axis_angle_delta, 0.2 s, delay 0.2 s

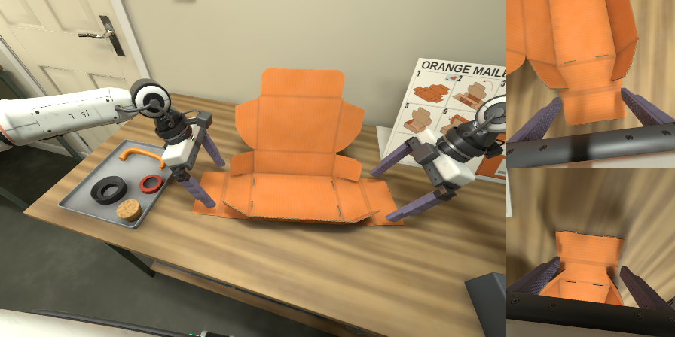R 502 -278 851, -1 34 -94, -100 -6 -1, 128. L 475 165 850, 2 -34 -94, -100 -6 0, 128. Base. Head 9 49. Camera 147 12 1297, 65 10 -75, 15 -99 0

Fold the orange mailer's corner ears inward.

right position: 0.2 4.4 -2.6; rotation: 0.00 0.10 0.99 1.8; gripper: 12.1
left position: 0.1 -4.1 -2.5; rotation: 0.03 0.08 1.00 1.2; gripper: 12.1
base: 0.0 0.0 0.0
head: -0.1 -0.1
